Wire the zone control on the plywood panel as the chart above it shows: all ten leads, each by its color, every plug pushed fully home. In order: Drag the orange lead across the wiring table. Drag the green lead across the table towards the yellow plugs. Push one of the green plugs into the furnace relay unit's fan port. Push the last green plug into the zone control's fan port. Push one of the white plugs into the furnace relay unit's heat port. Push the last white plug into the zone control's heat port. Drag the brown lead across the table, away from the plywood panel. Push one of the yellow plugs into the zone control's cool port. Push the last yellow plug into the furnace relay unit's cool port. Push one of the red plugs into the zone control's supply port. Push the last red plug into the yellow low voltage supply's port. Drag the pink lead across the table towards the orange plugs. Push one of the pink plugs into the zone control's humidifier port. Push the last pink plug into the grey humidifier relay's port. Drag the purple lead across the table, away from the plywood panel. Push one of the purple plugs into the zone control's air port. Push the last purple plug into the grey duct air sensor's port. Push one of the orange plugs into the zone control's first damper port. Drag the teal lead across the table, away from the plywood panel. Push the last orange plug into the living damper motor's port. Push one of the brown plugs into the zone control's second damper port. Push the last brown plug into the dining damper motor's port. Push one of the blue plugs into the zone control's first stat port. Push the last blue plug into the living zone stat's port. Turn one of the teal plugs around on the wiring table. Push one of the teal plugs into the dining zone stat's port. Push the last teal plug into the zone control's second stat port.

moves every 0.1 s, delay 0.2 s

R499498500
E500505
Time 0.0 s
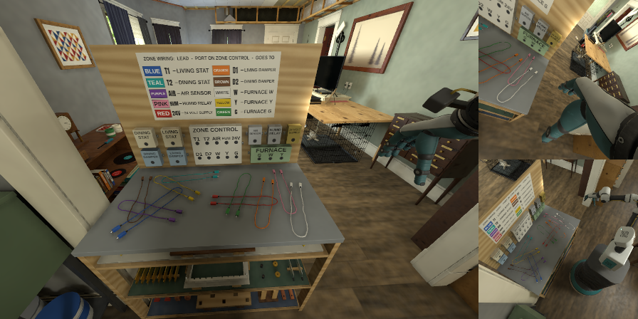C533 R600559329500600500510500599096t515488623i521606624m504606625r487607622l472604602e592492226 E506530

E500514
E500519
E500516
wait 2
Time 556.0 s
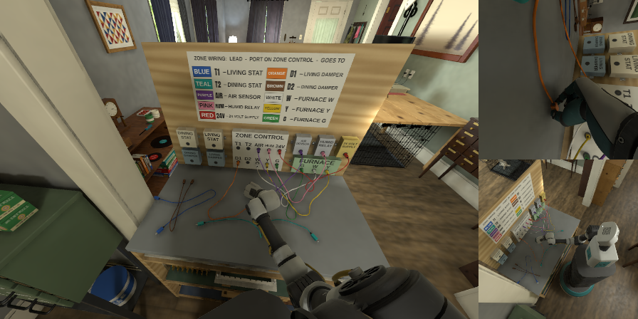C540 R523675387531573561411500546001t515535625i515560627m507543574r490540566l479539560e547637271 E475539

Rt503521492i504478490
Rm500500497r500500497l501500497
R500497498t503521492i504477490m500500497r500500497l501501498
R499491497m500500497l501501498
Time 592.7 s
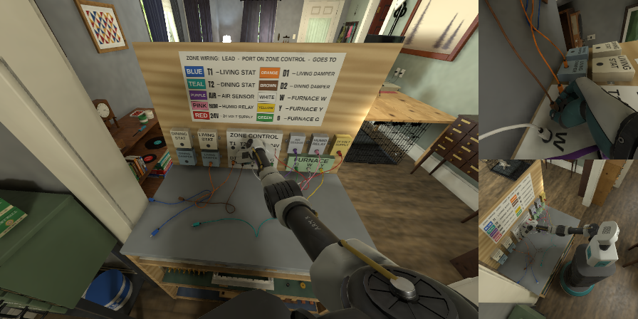C540 R507654426504580560400500507008t517531624i515563625m507545563r490543556l478542551e533598320 E475539

R498485486t499499500m500500506r500500502l500499507
R498484482r500500502l500500503
R499481478r500500502
R498481475m500500501r500500502
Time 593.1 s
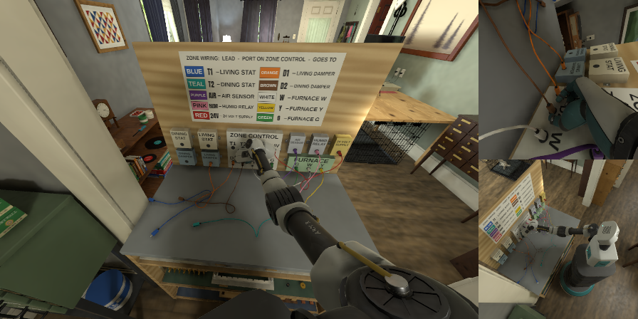C540 R507651423504580560400500507017t516524624i515569625m507543572r490541561l479539560e535604316 E475539

R498477471r499500502
R497473470r499500502
R498466468r500500502
R498460467
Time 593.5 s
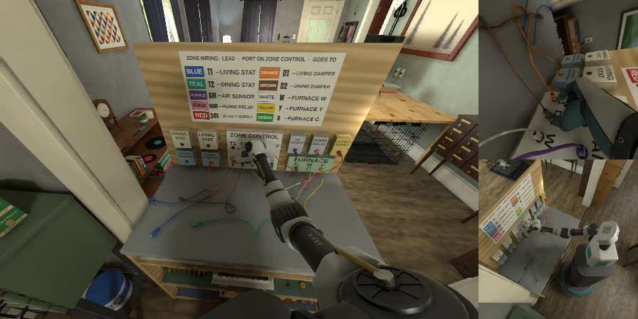C540 R506644415504580560400499507017t515524624i515569625m507543574r490541564l478539560e539614309 E475539

R498459469
R497464473
R498477483
hold
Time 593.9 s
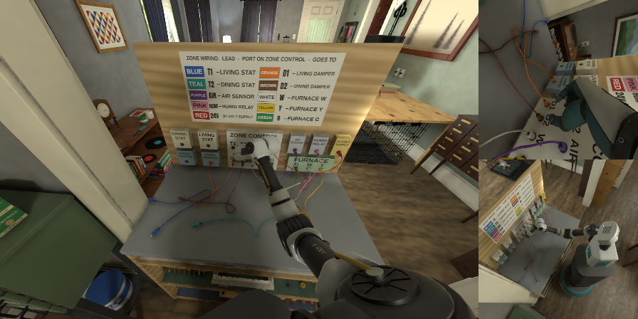C540 R506630403504580560400499507017t515524624i515569625m507543574r490541566l478539560e543619304 E475539

hold
hold
R499497499
B501501504
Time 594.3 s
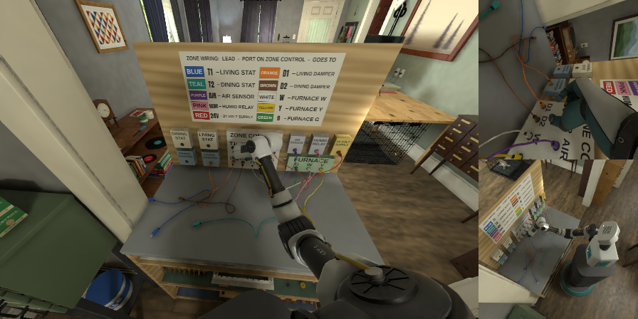C540 R505625399504580560400500507017t515524624i515569625m507543574r490541566l478539560e544620303 E475539

B504505516
B508510534
B512515550
B515518561
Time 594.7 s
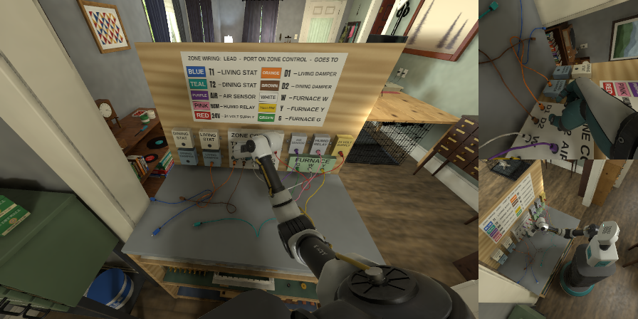C540 R505625399503580560400499507017t515524624i515569625m507543574r490541566l478539560e542620303 E475539

B516521568
B516521570
B515520564
R502497497500500500500 B513516555
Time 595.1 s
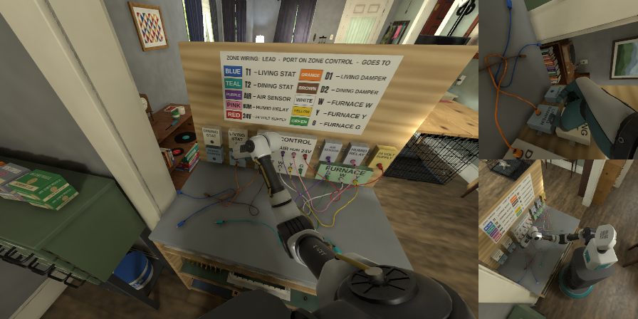C540 R505625399504580559400499507017t515524624i515569625m507543574r490541566l478539560e543620303 E475539

B509512539
B505506522
R503498498
hold
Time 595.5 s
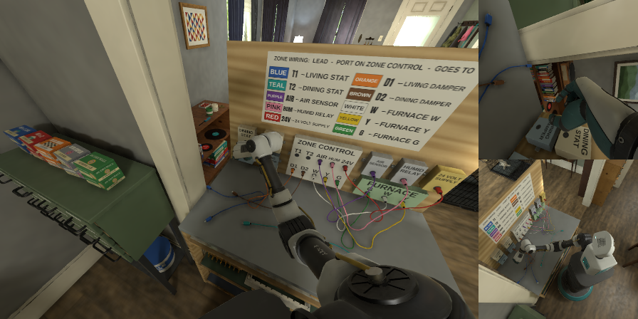C540 R506625399504581559400500507017t515524624i515570625m507543574r490541566l478539560e545620302 E475539

hold
hold
hold
hold
